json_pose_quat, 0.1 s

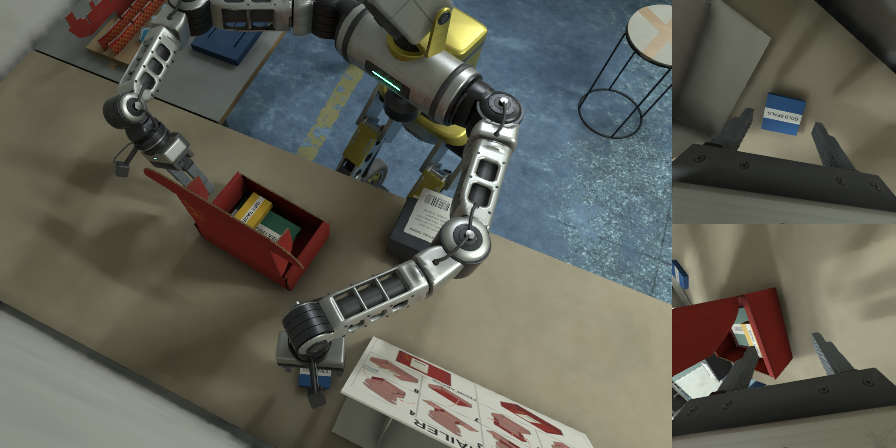R 513 -174 75, -10 56 -82, 15 -81 -57, 76. L 615 267 53, 8 7 -99, 62 -79 -1, 82. Base. Camera 696 412 990, -31 -30 -90, -68 73 -1
{"right": {"position": [0.513, -0.174, 0.075], "rotation": [0.296, -0.951, -0.087, 0.027], "gripper": 0.076}, "left": {"position": [0.615, 0.267, 0.053], "rotation": [0.020, -0.944, -0.326, -0.049], "gripper": 0.082}, "base": [0.000, 0.000, 0.000]}

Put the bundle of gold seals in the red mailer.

{"left": {"position": [0.614, 0.266, 0.041], "rotation": [0.016, -0.944, -0.326, -0.051]}}
